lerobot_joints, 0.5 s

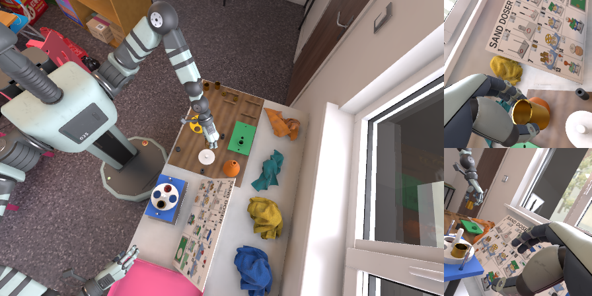R joints 106 54 38 71 -38 -61 -52, 534 -238 1006, -15 64 -75, 48 71 51, 50, tips 13 8 105, 20 71 105, 5 71 105, -8 34 55. L joints 155 35 -1 120 6 0 -46, 486 281 977, 0 0 -100, -95 32 0, 29, tips 12 -18 104, 20 -60 105, 6 -59 105, -8 -35 48. Torso joints 729. Base. Camera 677 -5 1829, -14 33 -93, 79 60 10
{"right_j1.pos": 105.9, "right_j2.pos": 53.8, "right_j3.pos": 37.8, "right_j4.pos": 71.0, "right_j5.pos": -38.0, "right_j6.pos": -61.4, "right_j7.pos": -51.7, "right_grip.pos": 61, "right_thumb_x.pos": 12.9, "right_thumb_y.pos": 8.4, "right_thumb_z.pos": 104.8, "right_index_x.pos": 20.2, "right_index_y.pos": 70.5, "right_index_z.pos": 105.5, "right_middle_x.pos": 5.1, "right_middle_y.pos": 70.6, "right_middle_z.pos": 105.4, "right_ring_x.pos": -8.3, "right_ring_y.pos": 34.0, "right_ring_z.pos": 55.2, "left_j1.pos": 154.9, "left_j2.pos": 35.4, "left_j3.pos": -1.3, "left_j4.pos": 120.4, "left_j5.pos": 5.9, "left_j6.pos": 0.3, "left_j7.pos": -46.3, "left_grip.pos": 36, "left_thumb_x.pos": 12.4, "left_thumb_y.pos": -18.0, "left_thumb_z.pos": 104.3, "left_index_x.pos": 19.9, "left_index_y.pos": -59.6, "left_index_z.pos": 105.0, "left_middle_x.pos": 5.7, "left_middle_y.pos": -59.3, "left_middle_z.pos": 104.9, "left_ring_x.pos": -8.2, "left_ring_y.pos": -35.1, "left_ring_z.pos": 47.8, "t1.pos": 728.6, "forward.pos": 0.0, "left.pos": 0.0, "turn_left.pos": 0.0}

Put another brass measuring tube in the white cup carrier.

{"right_j1.pos": 106.0, "right_j2.pos": 53.8, "right_j3.pos": 37.7, "right_j4.pos": 71.1, "right_j5.pos": -38.0, "right_j6.pos": -61.4, "right_j7.pos": -51.7, "right_grip.pos": 62, "right_thumb_x.pos": 12.5, "right_thumb_y.pos": 7.9, "right_thumb_z.pos": 104.8, "right_index_x.pos": 20.2, "right_index_y.pos": 70.7, "right_index_z.pos": 105.5, "right_middle_x.pos": 5.1, "right_middle_y.pos": 70.8, "right_middle_z.pos": 105.4, "right_ring_x.pos": -8.3, "right_ring_y.pos": 33.8, "right_ring_z.pos": 55.0, "left_j1.pos": 152.6, "left_j2.pos": 17.9, "left_j3.pos": 16.2, "left_j4.pos": 121.8, "left_j5.pos": 14.4, "left_j6.pos": 3.6, "left_j7.pos": -18.9, "left_grip.pos": 18, "left_thumb_x.pos": 13.5, "left_thumb_y.pos": -31.4, "left_thumb_z.pos": 101.5, "left_index_x.pos": 19.0, "left_index_y.pos": -52.0, "left_index_z.pos": 103.3, "left_middle_x.pos": 5.5, "left_middle_y.pos": -53.4, "left_middle_z.pos": 103.1, "left_ring_x.pos": -8.2, "left_ring_y.pos": -35.4, "left_ring_z.pos": 47.3, "t1.pos": 728.6, "forward.pos": 0.0, "left.pos": -0.2, "turn_left.pos": 0.0}
